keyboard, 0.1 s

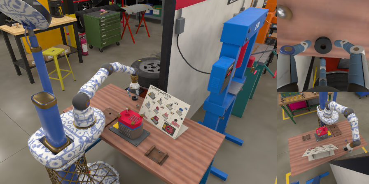R -30 1079 1561, 0 100 0, -45 1 89, 71, tips 0 -44 147, 38 22 146, -37 22 147. Base. Camera 1124, 0 55 83, 100 0 0

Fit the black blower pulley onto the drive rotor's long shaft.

> f7
